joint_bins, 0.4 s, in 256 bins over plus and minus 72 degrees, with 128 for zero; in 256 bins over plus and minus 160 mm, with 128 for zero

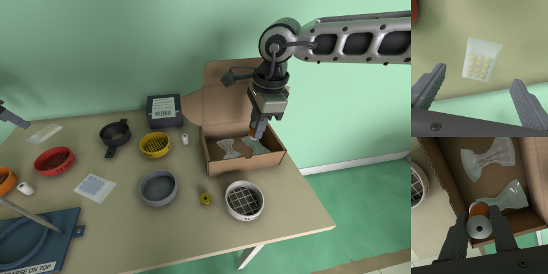R joints 107 32 -107 97 -77 80 -33, 455 -122 122, 0 0 -100, 100 9 0, 27. L joints 105 66 -119 50 114 -70 -41, 504 578 97, 26 -9 -96, 34 94 1, 82. Torso joints 351. Base. Head 1 45. Camera 121 2 426, 70 1 -71, 2 -100 0

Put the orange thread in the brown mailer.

127 125 129 124 128 129 118 56 128 128 128 128 128 128 128 191 128 128 128 128 128 128
